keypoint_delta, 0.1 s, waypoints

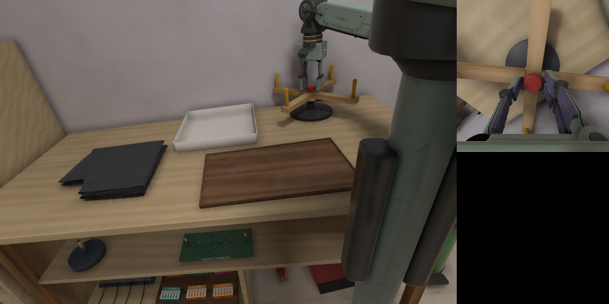R 266 301 922, -1 100 0, -76 -1 65, 43. Base. Camera 417, -8 51 86, 99 15 0

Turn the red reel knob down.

R499500500515500522490500478 B500500500
